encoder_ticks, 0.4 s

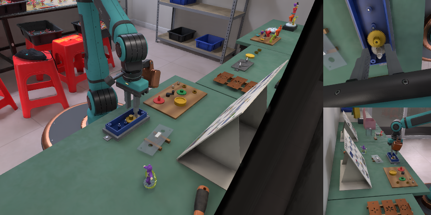R joints 42 -17 127 0 70 -113, 361 -268 71, 0 0 -100, -95 31 0, 28. Camera 668 -917 570, -24 79 -57, 94 33 6
2522,1856,3494,2047,2840,759,28

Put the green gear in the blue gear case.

2361,1826,3491,2047,2875,920,28
